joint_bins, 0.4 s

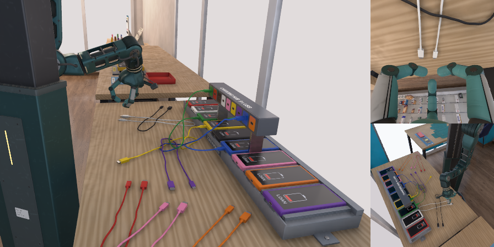R joints 47 -13 120 29 -89 157, 273 -94 67, -10 35 -93, -96 21 18, 23, tips 0 -20 136, 17 10 136, -17 10 136. Torso joints 780. Base. Camera -693 -624 412, 90 25 -36, 28 -96 4

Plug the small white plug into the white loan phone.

133 119 120 126 148 126 39 128 128 128 128 128 128 128 128 128 128 128 128 128
